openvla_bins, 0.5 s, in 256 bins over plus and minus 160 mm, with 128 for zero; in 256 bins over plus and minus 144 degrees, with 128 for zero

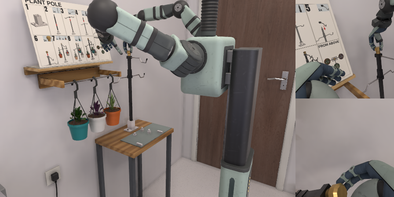R -122 -307 1405, 13 96 25, -70 -9 70, 23, tips 12 21 104, 21 57 105, 5 57 105, -8 34 49. L -161 -240 1071, 40 54 74, 64 42 -65, 81, tips 13 10 103, 18 -89 104, 3 -89 105, -11 -90 102. Base. Camera 1333, -1 -97 -26

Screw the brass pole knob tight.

126 128 128 128 173 140 25 128 128 128 128 128 128 128 128 128 128 129 127 127 128 128 128 128 128 255 128 128 128 128 128 128 128 128 128 128 128 128 128 128 128
